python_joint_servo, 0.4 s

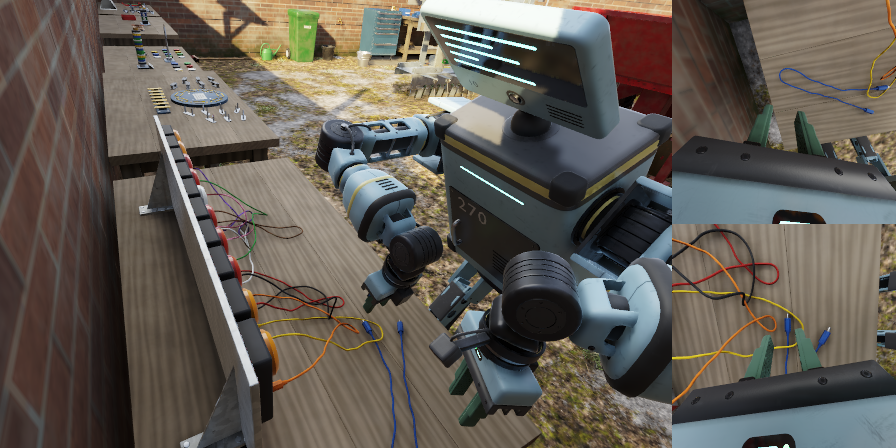R joints 117 2 -102 98 -90 95 -1, 400 3 104, 4 -30 -95, -99 -11 0, 32. L joints 142 59 -110 114 -79 83 -153, 466 291 227, 8 -3 -100, -42 -91 0, 32. Torso joints 425. Base. Camera 779 421 686, -43 -70 -57, -88 47 9
right.servo_j([2.049, 0.040, -1.788, 1.718, -1.562, 1.658, -0.014])
right.gripper.move(0.032)
left.servo_j([2.472, 1.026, -1.921, 1.982, -1.372, 1.455, -2.668])
left.gripper.move(0.032)
torso.move(0.425)
base.move(0.000, 0.000, 0.000)

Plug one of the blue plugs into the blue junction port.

right.servo_j([2.030, 0.040, -1.804, 1.723, -1.578, 1.648, 0.012])
left.servo_j([2.474, 1.026, -1.921, 1.982, -1.371, 1.456, -2.668])
